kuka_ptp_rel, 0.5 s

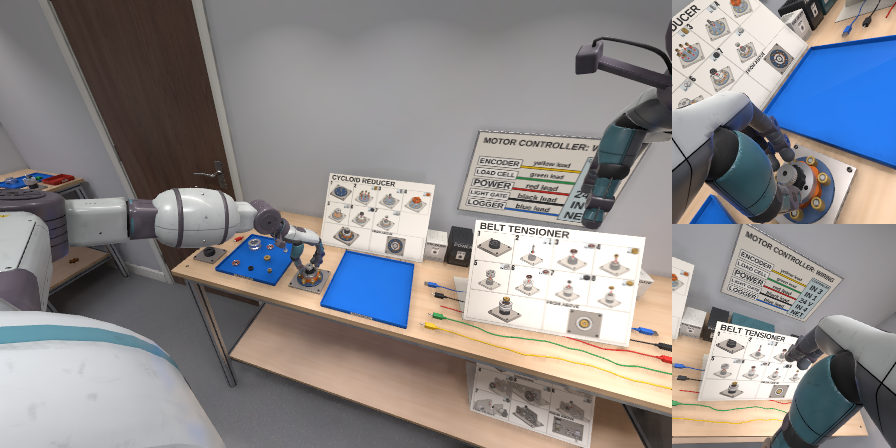R joints 99 21 -50 106 51 -115 60, 694 0 482, 0 0 -100, 100 0 0, 119, tips 21 -13 152, 30 130 154, 6 130 155. L joints 29 86 -31 99 85 -33 -3, 613 588 73, 3 -1 -100, -97 23 -3, 30, tips 23 -32 153, 34 -84 155, 8 -83 154. Torso joints 518. Camera 155 59 664, 64 56 -53, 66 -75 0

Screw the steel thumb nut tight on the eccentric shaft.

L: PTP_REL {A1 -0.52, A2 0.60, A3 -0.23, A4 2.29, A5 -11.02, A6 -0.35, A7 15.83}
L: GRIP(34.2)
L: SET_middle({middle_x 1.0, middle_y 0.4, middle_z -0.1})
